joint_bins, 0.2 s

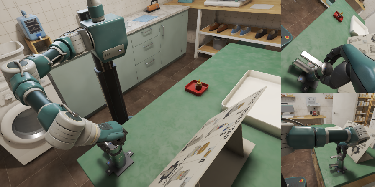R joints 98 46 -106 63 -44 83 89, 586 -236 119, -1 -1 -100, -20 98 -1, 34, tips 15 19 125, 24 68 125, 5 68 125, -10 43 56, -22 42 51. Torso joints 685. Camera 955 -289 602, -70 36 -62, 54 84 -12

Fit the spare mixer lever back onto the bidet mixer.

128 128 128 128 128 128 128 88 126 110 133 129 137 130 128 137 131 128 128 128 128 128 128 128
